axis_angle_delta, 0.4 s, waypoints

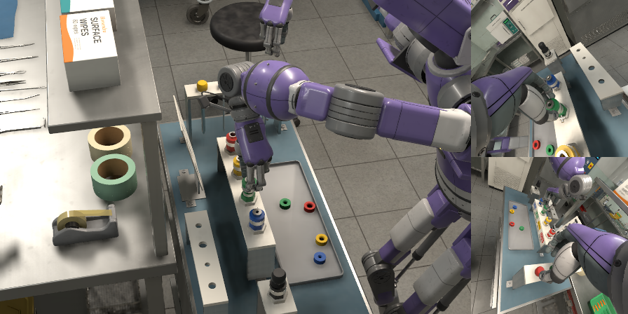R 375 -288 273, 0 0 -100, 56 83 0, 40, tips 15 19 125, 24 74 125, 6 75 125, -10 40 66. L 520 65 173, 0 0 -100, 18 -98 0, 26, tips 15 -26 124, 24 -66 126, 7 -67 125, -10 -43 55. Base. Camera 773 1155 1268, -15 -72 -68, -98 19 1

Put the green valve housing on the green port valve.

right position: 0.0 0.0 0.0; gripper: 4.1; thumb: 0.0 0.0 -0.1; index: 0.0 0.0 0.0; ring: 0.0 0.1 0.0
left position: 0.2 0.1 -0.7; rotation: -0.23 0.13 -0.96 0.1; gripper: 1.1; thumb: 0.1 -1.1 -0.2; index: -0.1 0.6 -0.1; middle: 0.0 0.5 -0.2; ring: 0.0 0.1 0.0
